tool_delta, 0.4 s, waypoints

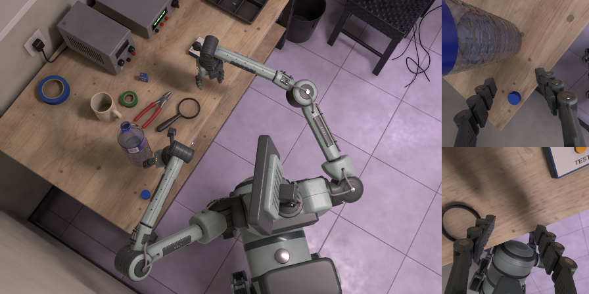R -16 1592 772, 0 100 -1, 93 0 37, 62. L -191 1549 448, -39 91 12, 91 36 22, 62. Camera 1665, 1 95 31, 100 -2 0

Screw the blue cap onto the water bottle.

R500500500 L461488516455502574500
